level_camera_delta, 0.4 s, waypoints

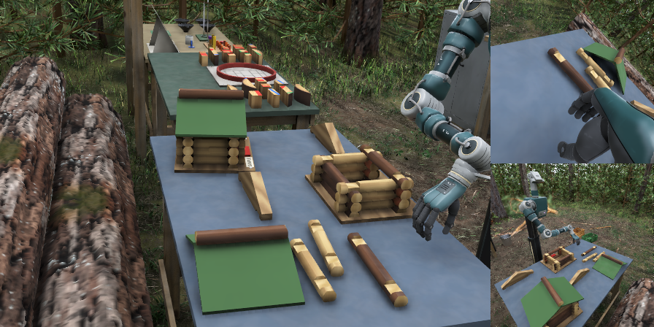R 520 718 1233, 0 100 0, -90 0 -44, 49, tips 15 15 124, 21 79 126, 4 79 126, -13 80 121, -28 81 109. Base. Camera 789, 2 41 91, 100 -4 0

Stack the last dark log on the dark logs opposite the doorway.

R501499502500500500501t500499500i500500500m500500500r500500500l500500500 B530529469
